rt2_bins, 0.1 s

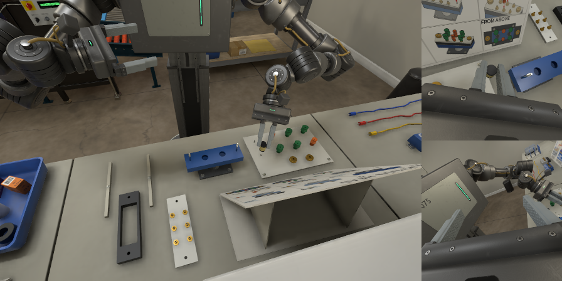R 377 -63 1209, -51 86 -7, 83 48 -29, 110. L 467 271 933, 71 -22 -66, -30 -95 0, 18. Camera 867 91 1429, -64 2 -76, 2 100 0

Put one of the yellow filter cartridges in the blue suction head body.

0 128 128 128 128 128 128 0 129 108 129 128 127 118 255
